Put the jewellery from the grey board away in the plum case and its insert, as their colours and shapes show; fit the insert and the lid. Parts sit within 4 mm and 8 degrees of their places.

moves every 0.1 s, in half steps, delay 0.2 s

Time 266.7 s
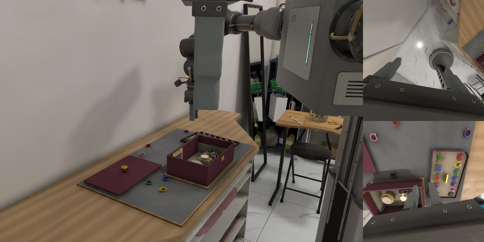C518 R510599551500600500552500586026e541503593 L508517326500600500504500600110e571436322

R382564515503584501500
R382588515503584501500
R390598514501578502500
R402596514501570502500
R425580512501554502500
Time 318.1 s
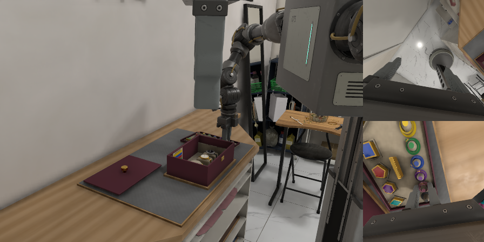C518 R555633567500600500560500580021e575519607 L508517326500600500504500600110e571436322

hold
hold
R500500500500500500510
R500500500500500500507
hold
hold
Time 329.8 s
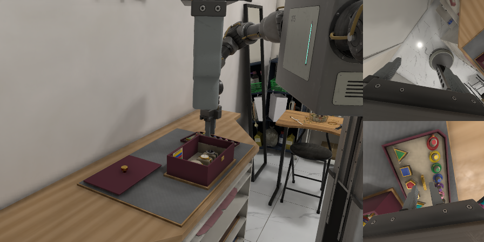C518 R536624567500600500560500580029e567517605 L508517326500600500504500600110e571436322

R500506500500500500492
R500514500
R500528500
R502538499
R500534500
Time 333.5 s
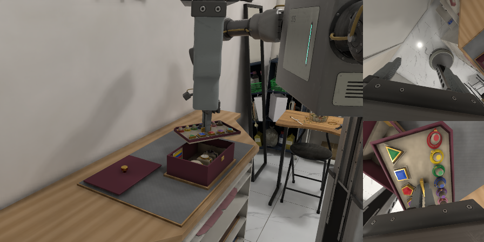C518 R527604525500600500447500585007e525509578 L508517326500600500504500600110e571436322

R486508437498452501500e459510437
R490520450500460500500
R493526466500472500500
R497524480500484500500
R498514490498492501500
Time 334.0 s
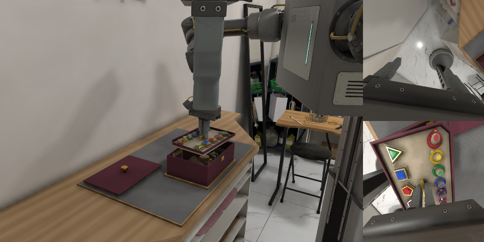C518 R524606510500600500417500556007e514512563 L508517326500600500504500600110e571436322

R499506498
hold
hold
hold
hold
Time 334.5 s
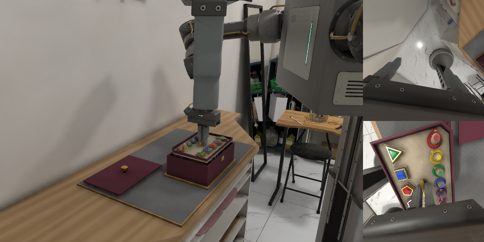C518 R523610508500600500414500551007e514515562 L508517326500600500504500600110e571436322

R497498499500500504500
R497498499499500509500
R497502499500500511500
R498504501500500511500
R500504500
R503502501
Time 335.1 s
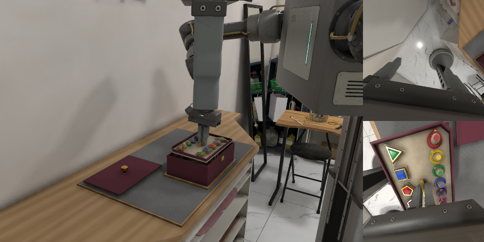C518 R523610507495600499414496551007e514515562 L508517326500600500504500600110e571436322

R507502502
R510502503
R507504502
R503506501500500496500
R500508500500500494500
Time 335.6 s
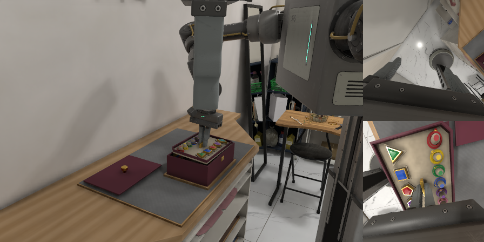C518 R524611508492600499414494551007e514517562 L508517326500600500504500600110e571436322

R500508500501500491500
R497510499501500491500
R497510499501500491500
hold
hold
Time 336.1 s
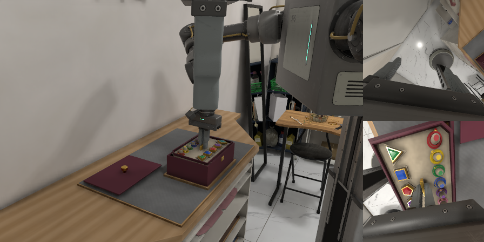C518 R524613508498600500414498551007e515518562 L508517326500600500504500600110e571436322

hold
R500506500
R500514500
R500520500
R500518500
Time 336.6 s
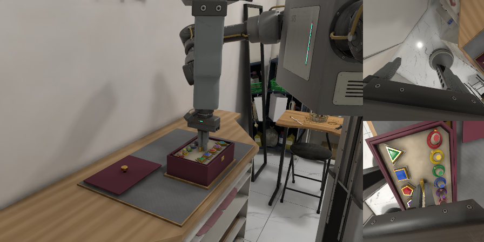C518 R523615508500600500414500551007e515519562 L508517326500600500504500600110e571436322

R500514500
R500510500
hold
R500502500
hold
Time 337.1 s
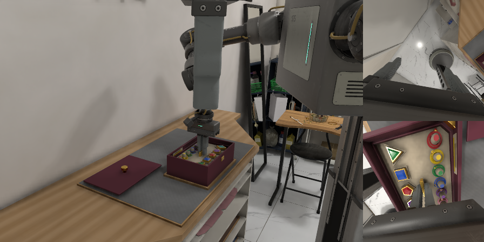C518 R523619508500600500414500551007e515523561 L508517326500600500504500600110e571436322

hold
hold
R502500499500500500510
R502500499500500500509
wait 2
R500496500
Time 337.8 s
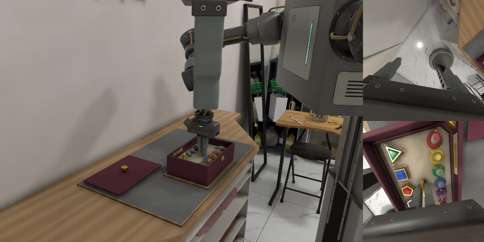C518 R523620508500600500414500551012e516523562 L508517326500600500504500600110e571436322

R501486502
R500466500
R500444500
R493442498e489448500
R484458498
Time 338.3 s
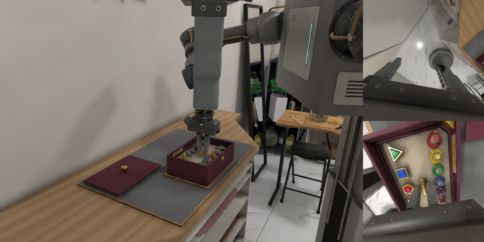C518 R523615508500600500414500551016e515518562 L508517326500600500504500600110e571436322

R457480493
R420492486
R389498478
R368500474
R360500470500502500500e471484441
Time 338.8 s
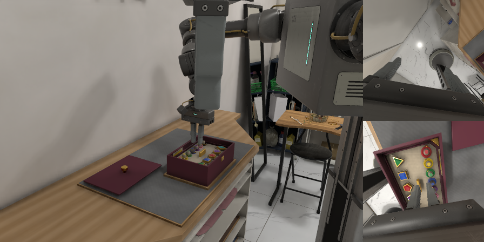C518 R512608506500600500414500551016e512512559 L508517326500600500504500600110e571436322

R356500470e468488429
R356508470
R359524473
R368544474
R385562480501502502500
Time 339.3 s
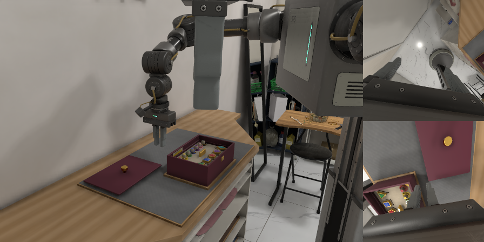C518 R480608499501600500414501552016e506510545 L508517326500600500504500600110e571436322

R410566483e493554374
R440552489e505546402
R467530493e506534438
R489516500
hold
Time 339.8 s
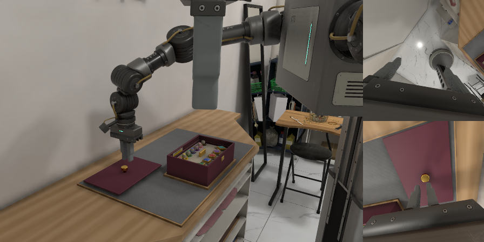C518 R453622493501600500415501552016e504523514 L507517326500600500504500600110e571436322

hold
hold
hold
hold
hold
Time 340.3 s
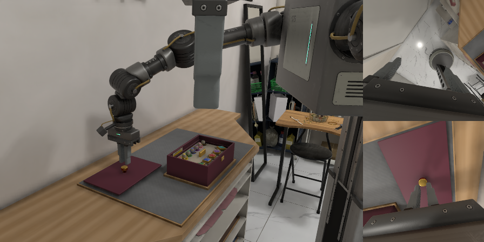C518 R453623493500600500415500552016e504524513 L508517326500600500504500600110e571436322

hold
hold
R500500500
R500500500500500500521
hold
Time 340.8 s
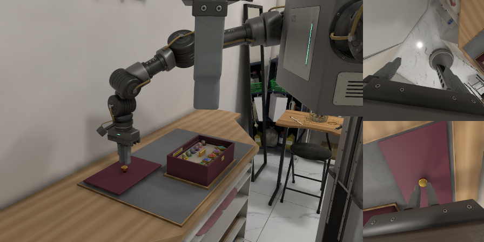C518 R453623493500600500415500552016e504524513 L508517326500600500504500600110e571436322

hold
hold
hold
hold
R499502498500498500500
R499506496
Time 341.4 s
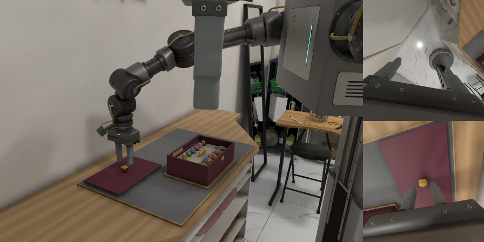C518 R453623493500600500415500552037e504524513 L508517326500600500504500600110e571436322

R498516494500496500500
R498530494
R499536496
R499530498
R500518500
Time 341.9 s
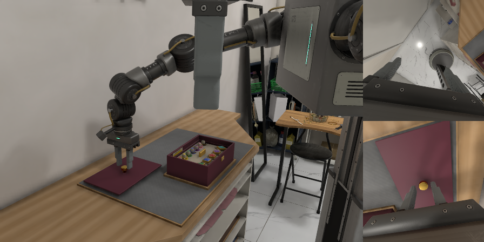C518 R452627492500600500414500550037e505527509 L508517326500600500504500600110e571436322

R500508500
hold
hold
R500500500500498500463
hold
hold
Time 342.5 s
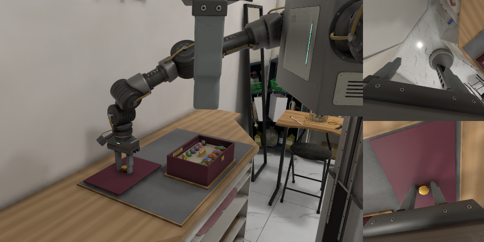C518 R452631492500600500414500551037e507532505 L508517326500600500504500600110e571436322

hold
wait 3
R500498500
R500494500
R501482502
R501466502
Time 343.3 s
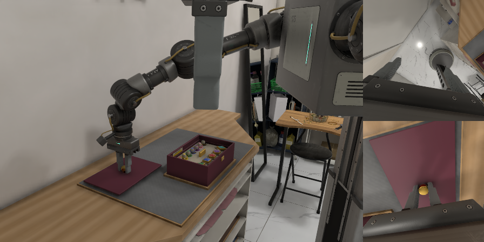C518 R452631492500600500413500550023e507532505 L508517326500600500504500600110e571436322

R501450502
R503436501
R512426504500502500500
R527422504
R549428509
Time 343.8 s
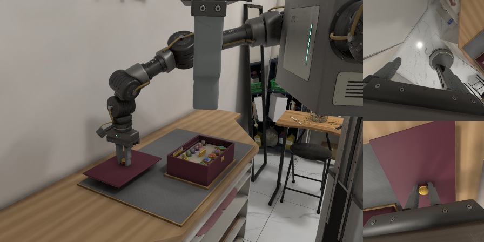C518 R453620492500600500413500550023e503519515 L508517326500600500504500600110e571436322

R568438515
R584456519
R594472522
R600486522
R602494521
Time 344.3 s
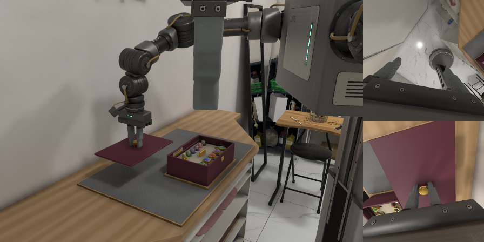C518 R467605495499600500414499550023e504507538 L508517326500600500504500600110e571436322

R600500522
R600502522
R602502521
R602500521
R602500521e517506534
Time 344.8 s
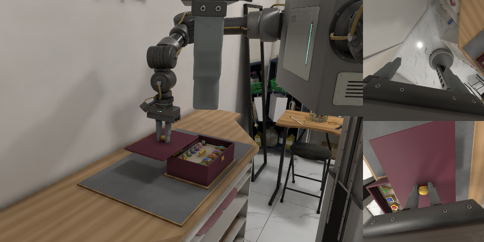C518 R490604500499600500414499550023e508507551 L508517326500600500504500600110e571436322

R598500520e515506528
R591500519e512506521
R579502517e509506518
R558506512
R540516508
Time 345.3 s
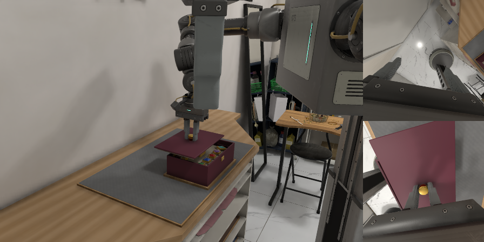C518 R516604506500600500414500550023e513509561 L508517326500600500504500600110e571436322

R520518503
R509518501
R500510500
hold
hold
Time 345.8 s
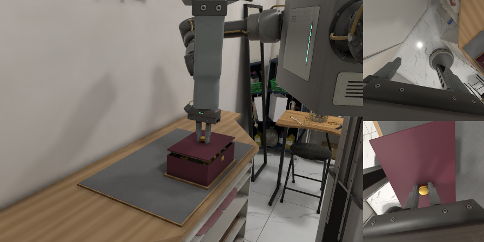C518 R523608508500600500414500550023e514513561 L508517326500600500504500600110e571436322

hold
hold
R500498500500500504500
R497498499499500509500
R497502499499500509500
R497504499498500507500
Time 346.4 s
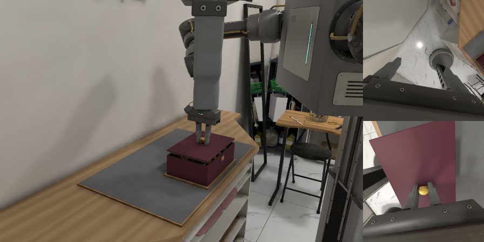C518 R523608508498600500414499550023e514513561 L508517326500600500504500600110e571436322

R500504500500500504500
R503502501
R506502500
R509502501
R507502502501500497500
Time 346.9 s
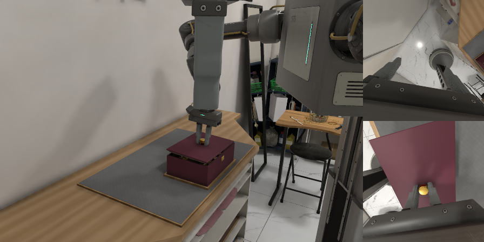C518 R523609508494600500414495551023e514515561 L508517326500600500504500600110e571436322

R503504501500500496500
R500506500500500494500
R500508500500500494500
R498506501500502494500
R497506499500502496500
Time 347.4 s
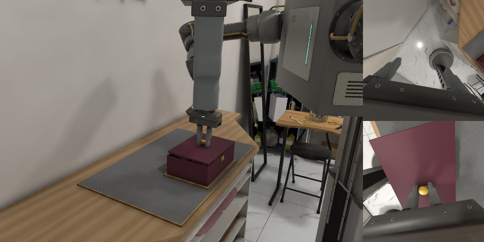C518 R524611508497600500414498550023e514516562 L508517326500600500504500600110e571436322

hold
hold
R500500500500500500500
hold
hold
R500500500500500500527
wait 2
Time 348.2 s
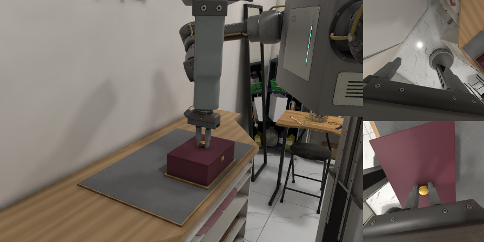C518 R523612507500600500414500551023e514517562 L508517326500600500504500600110e571436322

hold
hold
hold
R501496502
R501492502
R500484500
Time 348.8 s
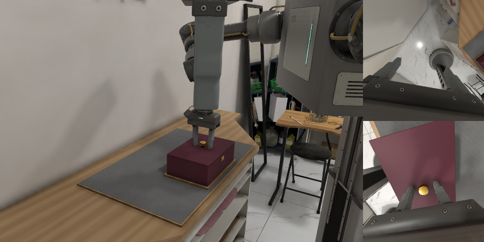C518 R523612508500600500414500551050e514516562 L508517326500600500504500600110e571436322

R500476500
R500466500
R500458500
R500452500
R500444500e495442498
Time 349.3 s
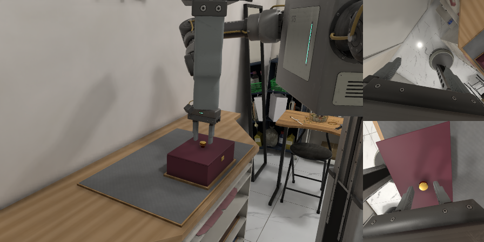C518 R523606508500600500414500551050e514513562 L508517326500600500504500600110e571436322

R498442501e494426490
R493442498e496424491
R484446498e502438495
R473450496
R470460499
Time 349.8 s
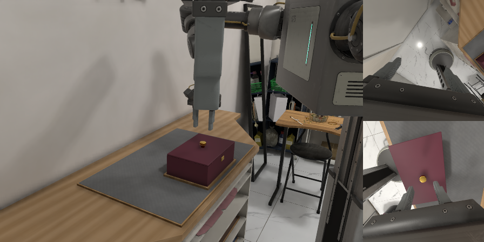C518 R522592507500600500414500551050e513498561 L508517326500600500504500600110e571436322

R474470499
R485484499
hold
hold
hold
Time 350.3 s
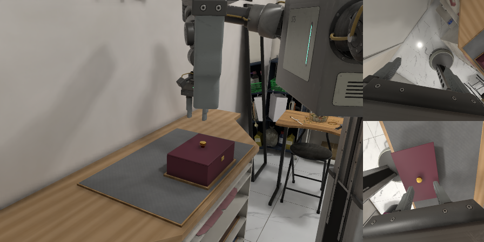C518 R517584507500600500414500551050e514490562 L508517326500600500504500600110e571436322

hold
hold
hold
hold
hold
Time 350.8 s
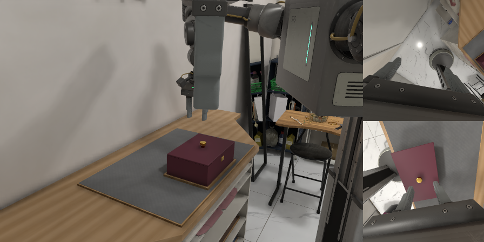C518 R517584507500600500414500551050e514490562 L508517326500600500504500600110e571436322

hold
hold
hold
hold
hold
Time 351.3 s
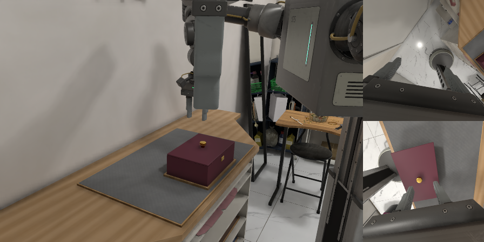C518 R517584507500600500414500551050e514490562 L508517326500600500504500600110e571436322

done
